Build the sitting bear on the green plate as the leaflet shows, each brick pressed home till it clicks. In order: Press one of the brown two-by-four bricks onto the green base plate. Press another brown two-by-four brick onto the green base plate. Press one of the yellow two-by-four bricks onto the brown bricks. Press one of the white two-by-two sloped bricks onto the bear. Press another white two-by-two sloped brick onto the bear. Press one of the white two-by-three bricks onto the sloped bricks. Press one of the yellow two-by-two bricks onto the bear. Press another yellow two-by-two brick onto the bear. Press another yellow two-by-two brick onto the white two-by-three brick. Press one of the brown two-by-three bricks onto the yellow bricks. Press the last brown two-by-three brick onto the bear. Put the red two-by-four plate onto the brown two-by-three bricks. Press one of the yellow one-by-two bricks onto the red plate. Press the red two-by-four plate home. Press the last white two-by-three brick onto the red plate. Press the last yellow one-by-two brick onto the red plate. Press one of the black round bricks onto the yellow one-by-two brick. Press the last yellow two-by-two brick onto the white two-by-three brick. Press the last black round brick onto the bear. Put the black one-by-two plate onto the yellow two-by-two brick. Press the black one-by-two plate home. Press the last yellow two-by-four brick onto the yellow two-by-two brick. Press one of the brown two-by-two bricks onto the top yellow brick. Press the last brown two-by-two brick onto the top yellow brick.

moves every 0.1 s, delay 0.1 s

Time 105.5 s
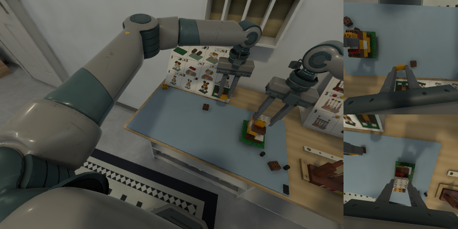C549 R592610337488599499589511457047e645540265 L563611375500600499404500526030e479540361

hold
hold
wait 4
R498499500
hold
hold
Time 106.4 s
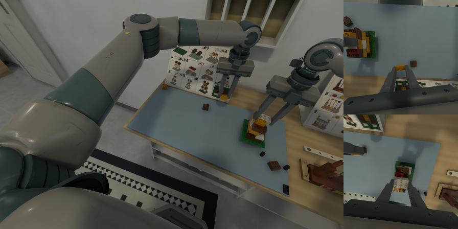C549 R592610337488599499589510457047e645540265 L563611375500600499404500526030e479540361

hold
hold
R497497503 L489499503500501500500
R495496508 L477499507500502500500
R491496517 L462499512500503500500
R487497525 L451499515500504500500
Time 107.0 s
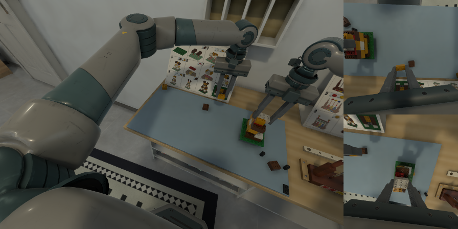C549 R590609339488599499589511457047e643540267 L557611377500600499404500528030e473540363

R485498532 L443499518500504500500e451501509
R483498537 L441499519500504500500e449499507
R482499540 L443499518500504500500
R482499540500500499500 L447499516500504501500
R483501538 L456499513500503501500
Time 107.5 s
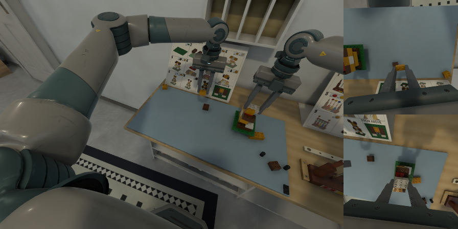C549 R585609354488599498589510457047e633540280 L535611384500600500406500533030e452540366

R485503533 L465499510500503501500
R488508527 L477499506
R491511520 L486499504
R493514514 L493499502
R496515509 L497499500
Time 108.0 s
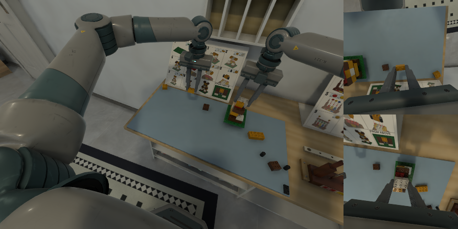C549 R580613365489599498590509456047e624543289 L526611388500600500407500536030e444540365

R497513504
R499510501
R500507499
R500505499
R500504499
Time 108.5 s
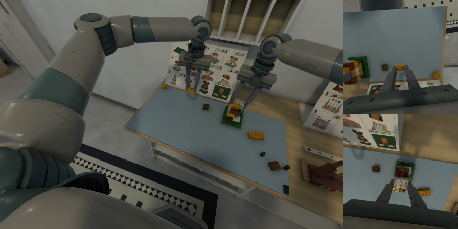C549 R579617366489599499590509457047e623545290 L525611388499600500407500536030e443540365

R500503499
hold
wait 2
R499503499
R499505499
R499507499499500499500
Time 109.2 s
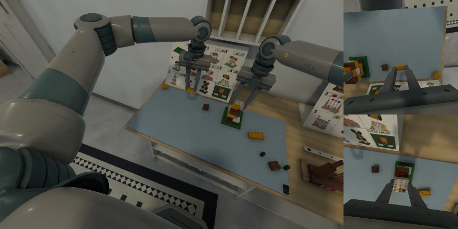C549 R579618367489599499590509457047e623546290 L525611388499600500407500536030e443540366

R498508499498500497500
R498509500498500496500
R497510500498500495500
R497511500498500495500
R498512500498500496500
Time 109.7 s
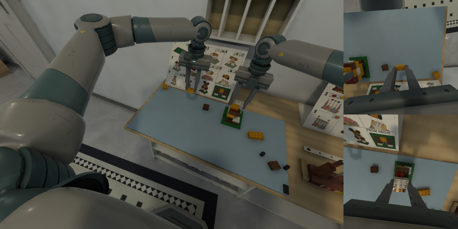C549 R579618367494600496590504456047e620545293 L525611388499600500407500536030e444541366

R498512500498500497500
hold
R499512499
hold
hold
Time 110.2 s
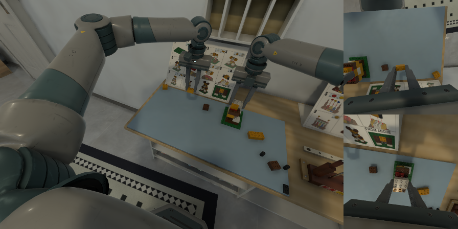C549 R579618368497600494590500456047e617545295 L525611388499600500407500536030e444541366

R500515499
R500517499
hold
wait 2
R499509499 L500500500501500499500
R499501499
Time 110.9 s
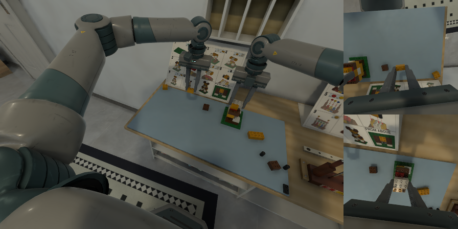C548 R579618368497600494590500456047e617545295 L526611388500600500407500536030e444541367

R499499499 L500499500
R499500498501500500513
hold
R500499498
hold
